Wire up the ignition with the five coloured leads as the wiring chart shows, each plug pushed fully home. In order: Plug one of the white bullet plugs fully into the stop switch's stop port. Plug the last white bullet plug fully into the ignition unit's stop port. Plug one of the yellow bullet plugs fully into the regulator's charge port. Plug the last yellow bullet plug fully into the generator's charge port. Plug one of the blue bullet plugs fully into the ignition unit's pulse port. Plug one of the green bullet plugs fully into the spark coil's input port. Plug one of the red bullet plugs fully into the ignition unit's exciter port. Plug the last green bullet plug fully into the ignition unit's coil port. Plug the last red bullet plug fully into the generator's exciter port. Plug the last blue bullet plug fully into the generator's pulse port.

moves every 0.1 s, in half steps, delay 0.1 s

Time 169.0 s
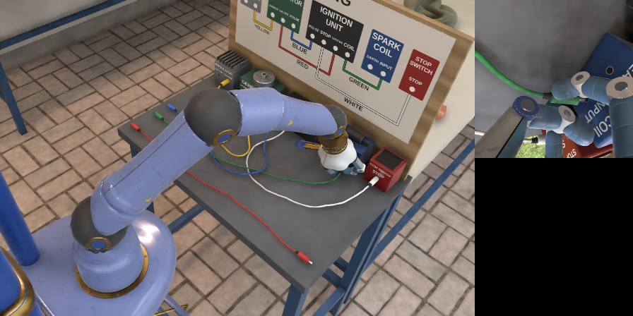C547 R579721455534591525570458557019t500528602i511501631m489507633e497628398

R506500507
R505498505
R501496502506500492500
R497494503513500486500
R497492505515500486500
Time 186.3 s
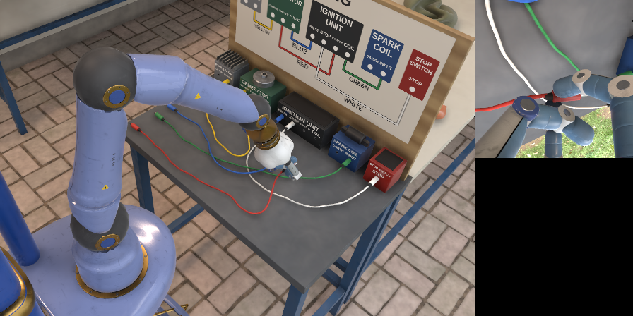C547 R540709443538590520589458516019t500528602i513501632m490505631e457608395

R492520574510464499500
R495522576510462499500
R501524574510462499500
R506528573510462499500
R515528566512466499500
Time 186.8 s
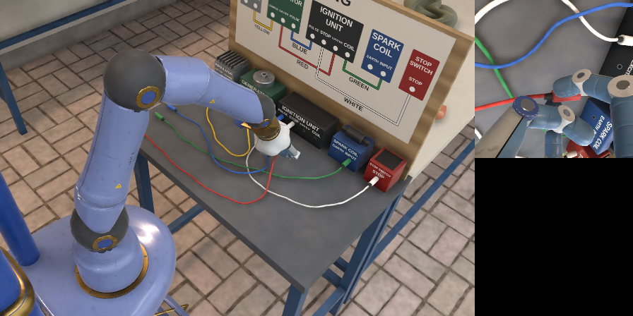C547 R538714464528588539579456542019t500528602i513500632m490505631e468611399

R523526558512470499500
R529522546508480500500
R527520534
R517512518
hold
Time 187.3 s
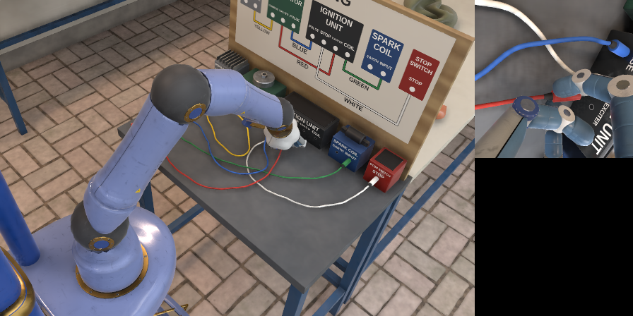C547 R543721479519584550568452555019t500528602i513500631m490505631e484619401

hold
R500500500
R500500500500502500500
R502500499498510501500
R502498501495520503500
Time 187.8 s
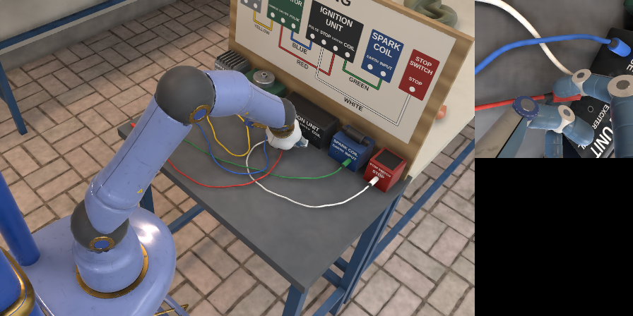C547 R544721479519584550569452554019t500528602i513500631m490505631e485620402

R502498501495526505500
R504500501495526505500
R504500499493526506500
R504498501493526504500
R502496501497518503500
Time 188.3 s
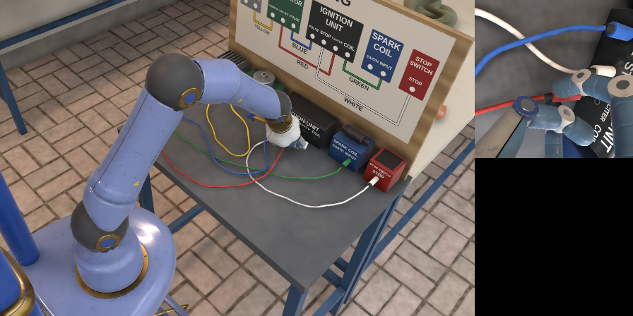C547 R545721479525588540582458539019t500528602i513500631m490505631e478619411

hold
hold
hold
R508502500
R517502502498500501500
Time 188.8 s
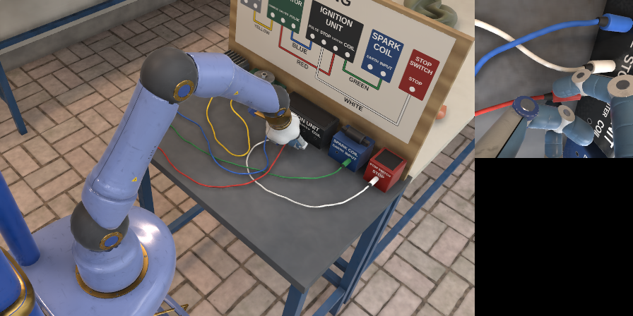C547 R545721479527588538585459535019t500528602i513500631m490505631e477619412

R522502505
R520502507
R516502506
R512500505
R508498506
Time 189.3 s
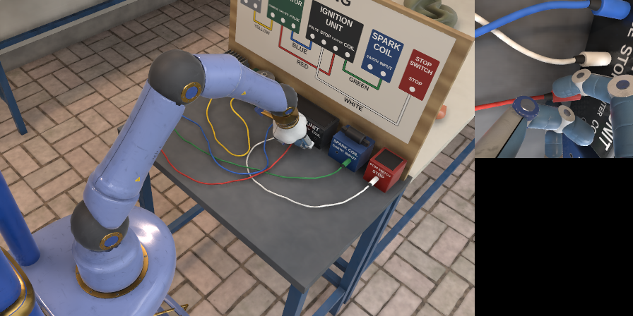C547 R550722481526589537585460535019t500528602i513500631m490505631e481621414

R506500507
R505500505
R505498505
R501494504503502495500
R499492504504502493500
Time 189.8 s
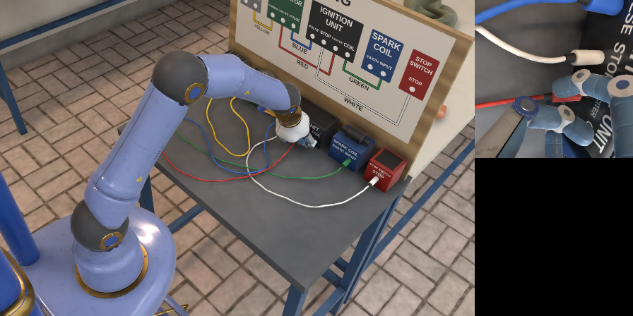C547 R552722482527589537585460535019t500528602i513500631m490505631e481622415

R499490504504502491500
R499492504504502493500
R499494504503502495500
R501498502501500498500
hold
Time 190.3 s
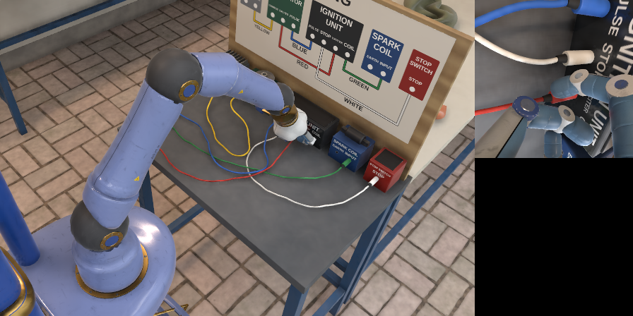C547 R552720483533586540583454532019t500528602i512499630m489504631e479620414

hold
R502498501
R505498505
R508498506
R506498507
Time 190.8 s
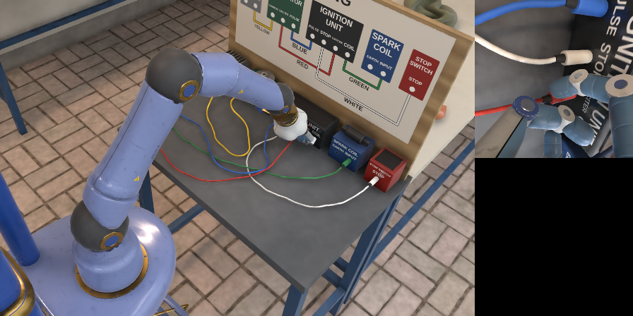C547 R552720483533586540583453532019t500528602i512498630m489504631e479621415

hold
hold
R500500500
R498502499
hold
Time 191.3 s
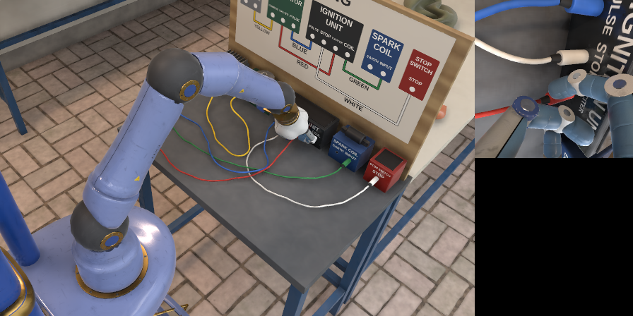C547 R552720484533585540583453532019t500528602i512497629m489504631e480621415

R499500498
hold
hold
Ri508504505m492505503
Rt500500498i512511508m486508507
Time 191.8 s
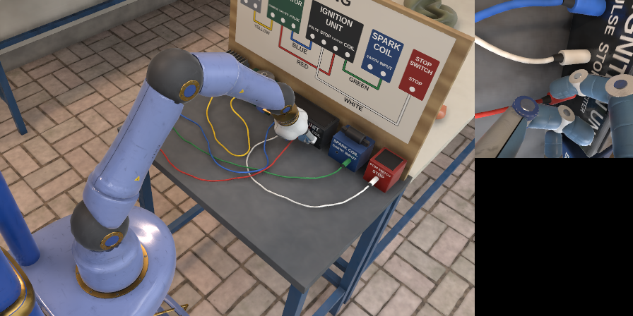C547 R552720484533586540583453532019t500528602i512498630m489505632e480621415

Ri509515508m486509507
Rt500500498i500507505m499501504
Ri491502502m506497502
Rt500500501i489502501m507496502
Ri489502501m503498503
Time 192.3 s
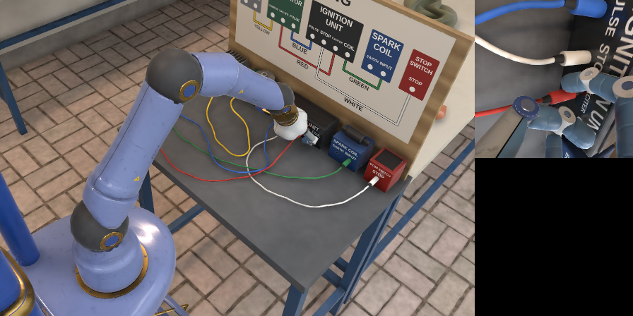C547 R552720484533585540582453532030t500528600i517507638m480511639e479621414

Ri491500501m500500503
Rt500500501i496500502m499501503
Rt500500502i503500504
Rt500500501i511502506
Rt500500498i518505506
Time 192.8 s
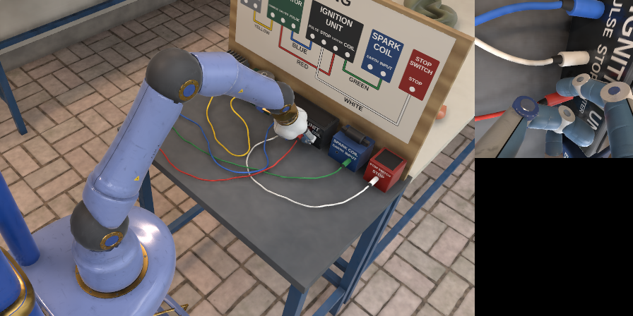C547 R552719484533585540582453532026t500528602i512506642m482510644e479621415

Ri516504504
Ri512505501
R498500501500496500500i508508500
R497498495501488498500i502511498
R493498489503482497500t500500501i496512498
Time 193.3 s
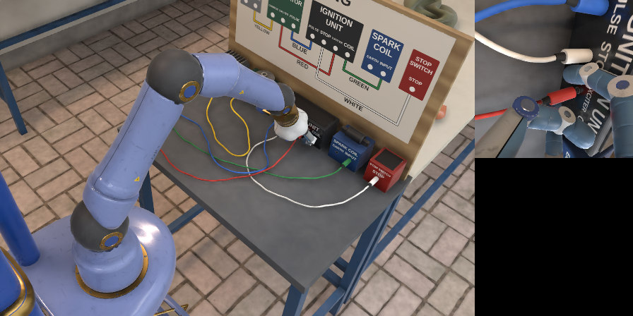C547 R552720483532585540582453533034t500528600i525506645m482510644e480620414

R492498486503480497500t500500502i489508497
R494498485503480497500i491498500m500500501
R494496485503480497500i495493502m501499502
R496498485503478497500t500500501i498492502
R496498485503478497500i500495502
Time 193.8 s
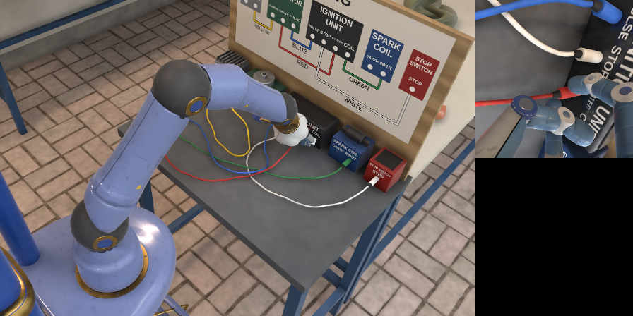C547 R550719480528583548573449545031t500528602i517514644m482510645e484620404

R497496490504484499500
R499496496i500498502
Ri500499501
R500500500m500500501
Ri499501500
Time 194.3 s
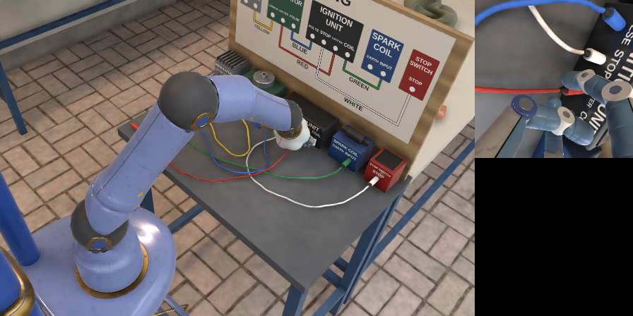C547 R549718478523582553567447552029t500528603i517509647m483510646e487620398

Ri490495499m508496500
Rm509495500
Ri490495498m510495498
Ri489495496m508495497
Ri487494495m508496497
Ri486494493m512494494
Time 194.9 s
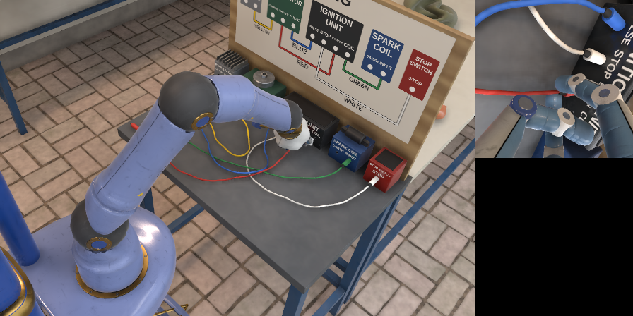C547 R549718478523582553567447552017t500528603i509505647m491505646e487620398

Rt500500499i484495491m514494493
Rt500500498i482496490m517496491
Ri481499490m519499490
Ri480501490m521501490
Ri480502489m521502489
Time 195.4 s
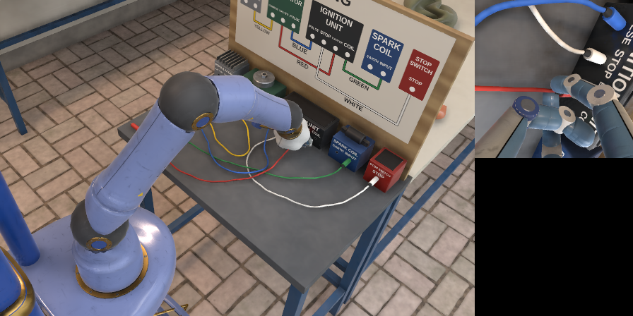C547 R549718478523582553567447552014t500528601i507501646m491501646e487620398

hold
hold
R500496506
R497494513
R505494517
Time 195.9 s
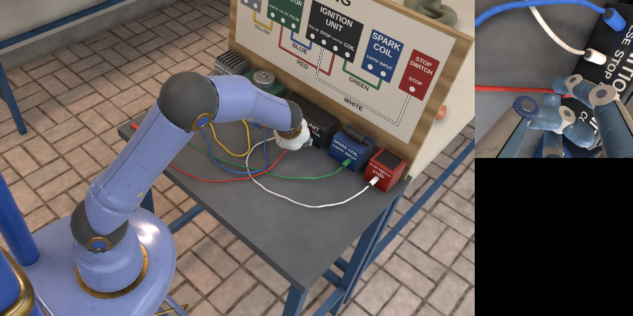C547 R549718478523582553567447552014t500528601i508502646m492503646e486620398

R513496517t500500498i494500497m508500497
R519498518t500500499i495501498m507502499
R519498518i495504499m505506501
R517498516t500500501i494504499m502510503
R518500512i495506499m498513505
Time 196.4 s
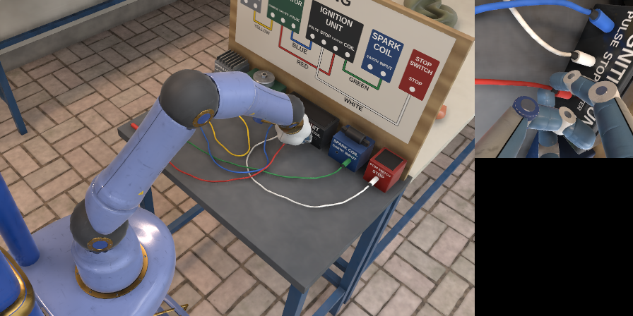C547 R550717481522582553567448552016t500528600i511497645m496492641e487621401

Rt500500502i491502498m504511502
R514502507
Rt500500502
R498498501
Rt500500498
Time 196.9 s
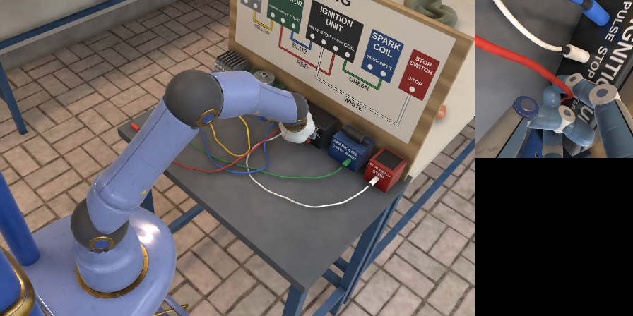C547 R553717483523582553567447552011t500528602i509502646m497500643e488622402

hold
hold
hold
hold
Rt500500501
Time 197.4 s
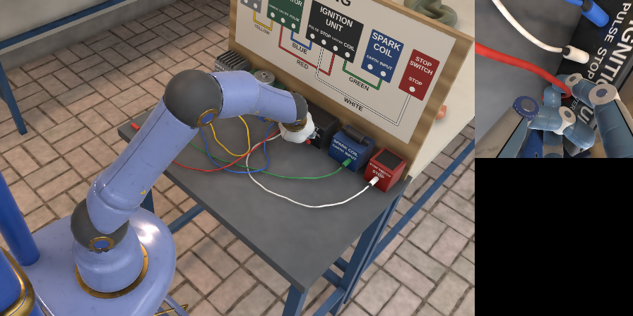C547 R552717483523582553567447552011t500528600i509502646m497500643e488622402

hold
Rt500500502
hold
hold
Rt500500498
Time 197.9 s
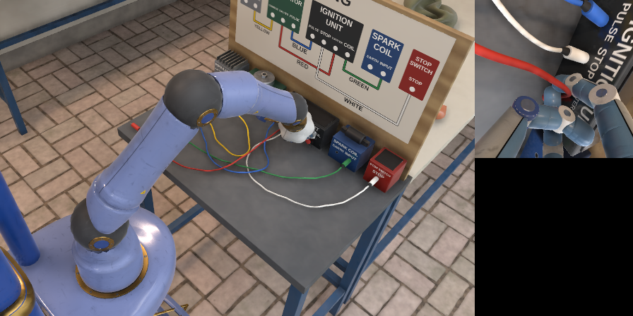C547 R552717483523582553567447552011t500528602i509502646m497500643e488622402

hold
hold
R498500499
R495500495
R492500492t500500501
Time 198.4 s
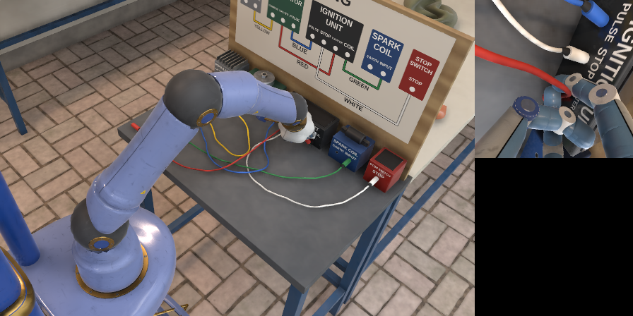C547 R552717483523582553567447552011t500528600i509502646m497500643e488622402

R492502492
R497500495t500500502
hold
hold
Rt500500498
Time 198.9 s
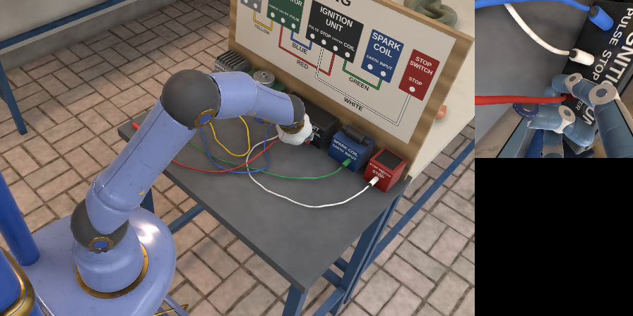C547 R551717481523582553567447552011t500528602i509502646m497500644e487621401

Ri506507500m492506501
Rm492506502
Ri507507501m491506503
Rm491506502
Rt500500501
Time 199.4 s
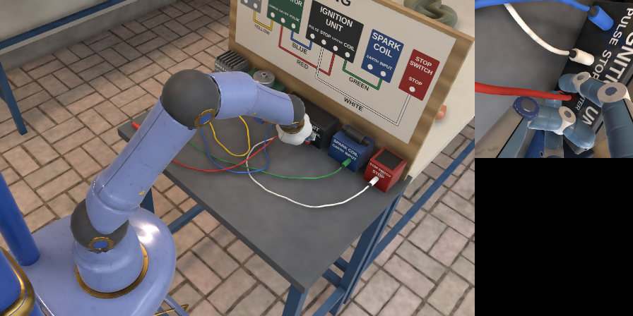C547 R551717481523582553567447552023t500528600i515509646m489506645e487621401

Rm491506502
Rt500500502m488507503
Rm486508505
Rm487507505
Rm500500501
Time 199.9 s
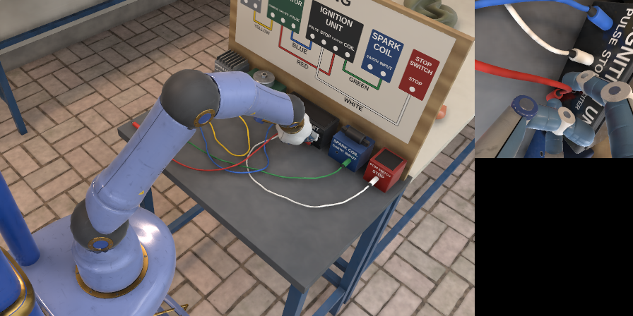C547 R551717481523582553567447552033t500528602i516510647m478513648e487621401

Rm508495498
Rm510494497
hold
hold
R500484500
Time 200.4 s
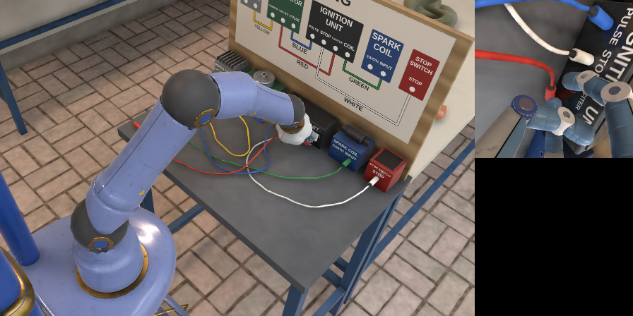C547 R551717481523582553567447552030t500528602i516510647m482511647e487621401

R496470499498500499500
R485466498492504494500
R472470497485506491500
R462480496483508490500
R457490495483508490500
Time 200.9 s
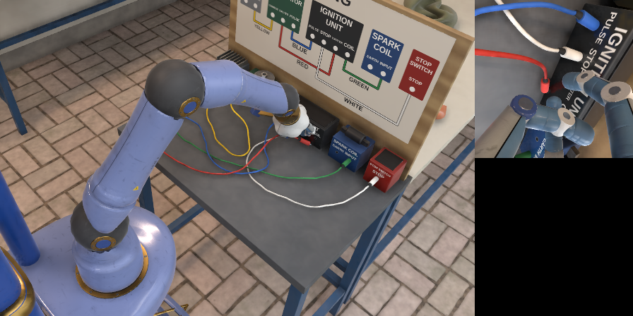C547 R548711481527583548566448553029t500528602i516510647m483510647e479617403

R457502495483508490500
R464514495483508492500
R477522498488506493500
R492526500493504496500
R499518498
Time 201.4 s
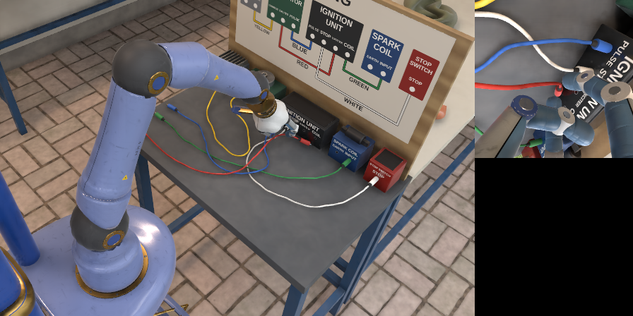C547 R538713479538586534565449556029t500528602i516510647m483510647e467614411

R500506500
hold
hold
Ri492495500m508495500
Ri485491492m515491492
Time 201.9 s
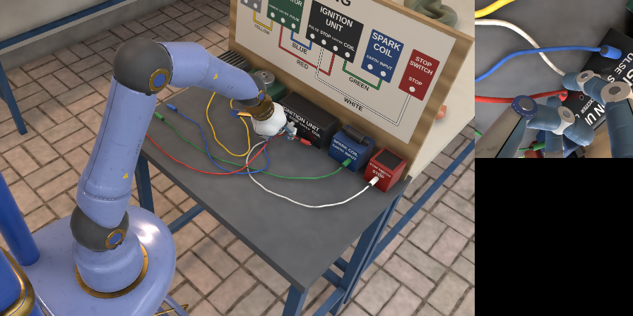C547 R538715479538586533566450556029t500528602i516510647m483510647e467614411

Ri485491491m515491491
Ri485491490m515492490
Ri485493489m515493489
Ri485494489m515494489
Rt500500498i484495489m516496489
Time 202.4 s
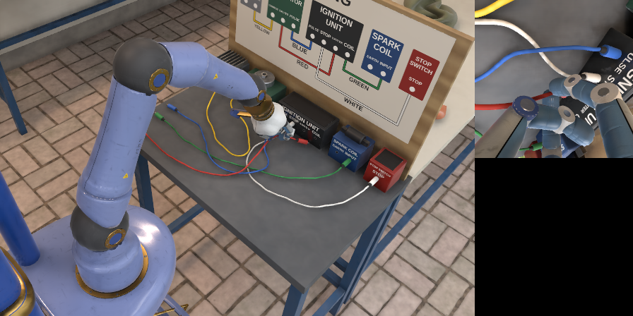C547 R538715479538586533566450556012t500528603i506499641m493499642e467614411

Ri484496489m516497489
Ri484497489
Rm516497489
Ri484497489
Rt500500501m517498489
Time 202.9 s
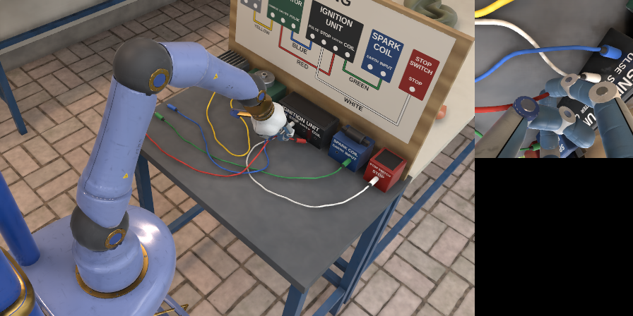C547 R538715479538586533566450556012t500528600i505496639m493496639e467614411

R499500498i484498489
R499502488t500500502
R500502475
R499504465
R498506459t500500498
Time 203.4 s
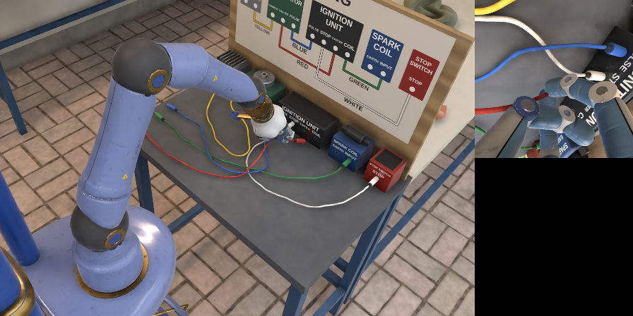C547 R538715476538586533566450556013t500528603i505496639m493496639e467614410

R498510459t500499497
R498510459
R500514461498500501500
R501516463
R500516467t500500501
